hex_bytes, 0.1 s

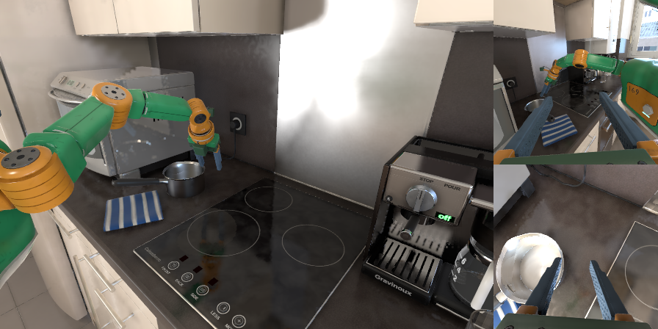R -117 362 795, 4 86 50, 96 11 -26, 48. L -598 152 592, 100 7 -5, -5 -6 -100, 80. Camera 457, 0 41 91, 100 0 0

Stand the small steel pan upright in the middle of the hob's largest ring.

7C87788838157F37D97007FD8007F1800800800000
